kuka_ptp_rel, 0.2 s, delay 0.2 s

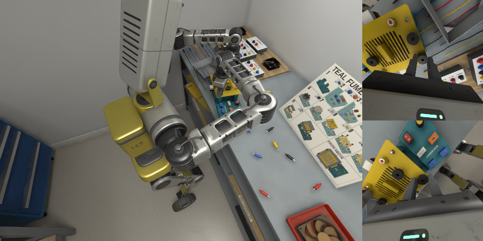R joints 96 4 -94 85 96 -87 -44, 413 58 955, 0 0 -100, -82 -57 0, 30. L joints 90 28 -86 69 88 -93 -14, 552 167 955, 0 0 -100, 82 57 0, 25. Torso joints 394. Base. Camera -1 -421 1640, 18 53 -83, 88 -47 -10

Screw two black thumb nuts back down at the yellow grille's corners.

R: PTP_REL {A1 1.63, A2 -0.11, A3 -2.12, A4 0.08, A5 1.78, A6 1.86, A7 23.90}
R: GRIP(0.2)
L: PTP_REL {A1 0.38, A2 0.03, A3 -0.89, A4 -0.02, A5 0.62, A6 0.56, A7 -23.89}
L: GRIP(0.4)
SET_torso({t1 1.0})
